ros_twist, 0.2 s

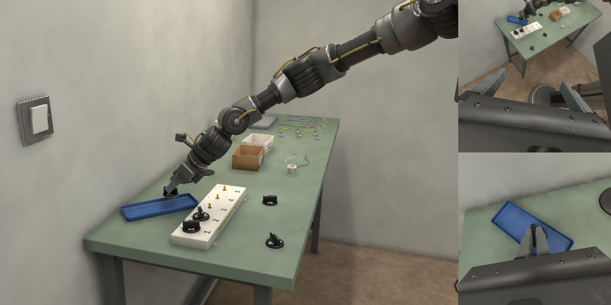R 541 -740 65, 48 -47 -74, -69 -72 0, 8. L 392 63 485, -5 -73 -68, -100 6 1, 110. Camera 904 348 554, -43 -84 -32, -89 45 0

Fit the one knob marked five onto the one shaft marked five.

right_twist: {linear: {x: -0.067, y: 0.003, z: 0.078}, angular: {x: -0.01, y: 0.00, z: 0.64}}
right_gripper: {position: 0.000}
left_twist: {linear: {x: 0.000, y: 0.000, z: 0.000}, angular: {x: 0.00, y: 0.00, z: 0.00}}
left_gripper: {position: 0.110}
